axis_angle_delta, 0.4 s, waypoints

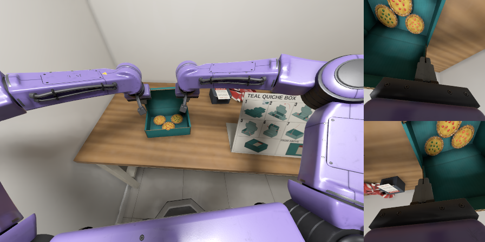R 579 -82 189, 49 -6 -87, 11 99 0, 2. L 586 123 191, 50 2 -87, -5 100 0, 2. Base. Camera 127 -9 583, 62 -7 -78, -11 -99 0

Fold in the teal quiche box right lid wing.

right position: -4.1 0.3 -3.2; rotation: -0.03 -1.00 -0.07 22.3; gripper: 0.0
left position: -4.1 0.0 -3.3; rotation: -0.05 -1.00 0.07 22.1; gripper: 0.0
base: 0.0 0.0 0.0
